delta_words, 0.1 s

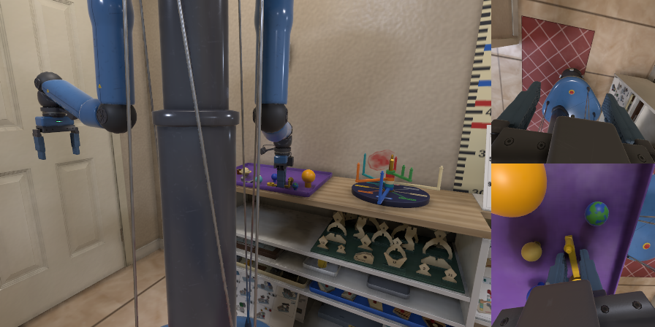R 146 320 1082, -1 100 -1, -31 -1 -95, 22. L -625 153 896, -3 100 2, 52 0 85, 94. Base. Camera 339, 0 21 98, 100 1 0

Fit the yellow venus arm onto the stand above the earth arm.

R down 1 tipaway 0 close 22 L tipaway 0 B500500500
